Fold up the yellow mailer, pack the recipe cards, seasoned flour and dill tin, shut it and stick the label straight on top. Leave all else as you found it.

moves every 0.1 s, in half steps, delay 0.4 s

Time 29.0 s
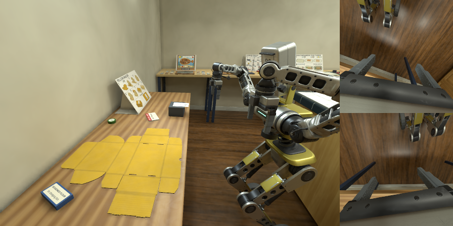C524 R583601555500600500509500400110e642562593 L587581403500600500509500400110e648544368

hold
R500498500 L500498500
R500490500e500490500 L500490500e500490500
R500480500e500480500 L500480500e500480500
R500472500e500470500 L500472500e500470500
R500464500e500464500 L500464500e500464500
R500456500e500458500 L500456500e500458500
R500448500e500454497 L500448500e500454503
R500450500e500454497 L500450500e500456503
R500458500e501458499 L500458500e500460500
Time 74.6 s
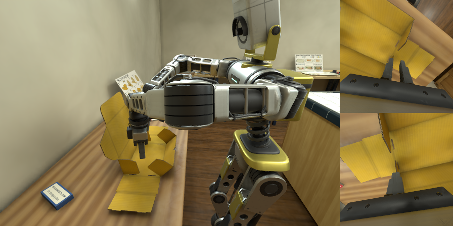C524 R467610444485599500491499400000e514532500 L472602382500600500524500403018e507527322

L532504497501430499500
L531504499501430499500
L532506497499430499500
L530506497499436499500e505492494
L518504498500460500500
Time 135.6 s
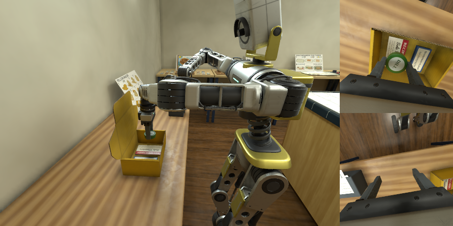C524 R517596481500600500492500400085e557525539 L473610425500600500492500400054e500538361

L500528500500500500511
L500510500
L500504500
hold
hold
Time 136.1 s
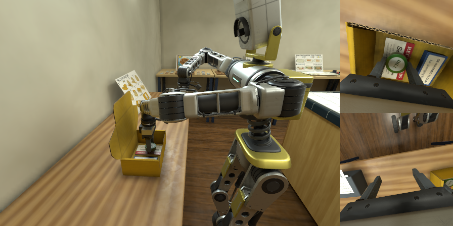C524 R517596481500600500492500400085e557525539 L473625425500600500492500400055e501546364

hold
hold
hold
L500498500
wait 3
R466492493499524499460 L500458500
R430486485497550497460 L500416500
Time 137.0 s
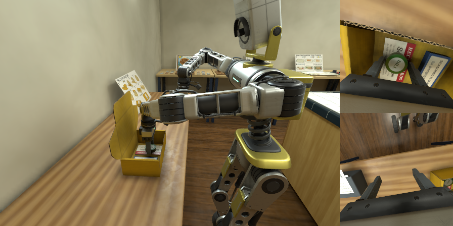C524 R517596481500600500493500400085e557525539 L473626425500600500492500400065e501546364

R416482480497560494460 L499398501
R417484481495560493480 L500404497500496500467
R419482482496560496500e449482461 L499410480501478499500
R419482482497558497500e453484462 L499422456501458496500
R417482481497558497500e453490460 L500448426503450494500
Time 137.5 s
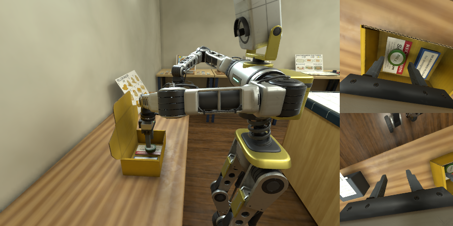C524 R507594479501600499469499405043e551523536 L473614425500600500492500400065e500541362

R417484481496560496500e454494458 L497474405503448494500
R417482481496560496500e455494454 L497486394503448494500
R419482482496558496500e457496452 L498488392503448494500
R419484482497558497500 L497488394503448494500
R416484482497560497500 L498488395503448494500
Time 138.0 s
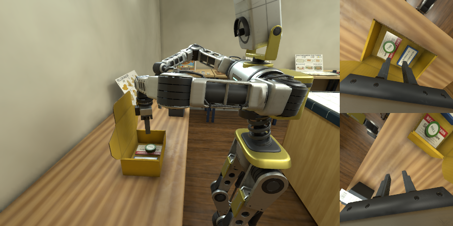C524 R482589474504600493419499441032e534519523 L472594411502600502528502404032e502529345

R416484482497560497500 L498490395501450496500e545492422
R423484484497554497500 L495488395501450496500
R454490491499534499500 L486486397503448494500
R484496496 L472484406503448494500
L444478440501448496500
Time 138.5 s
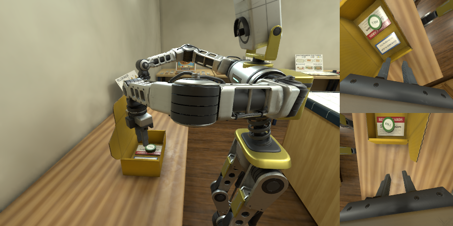C524 R462584469503599488401501487032e524519512 L472591385505600507566502425032e510528325

L414474475501448496500
L398476499501450496500
L403478509501454496500
L440486510501470499500
hold
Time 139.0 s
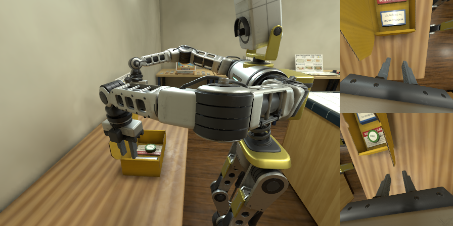C524 R454582467501599486400503508032e519520503 L459586362505599512595499470032e516527315

hold
hold
hold
hold
hold
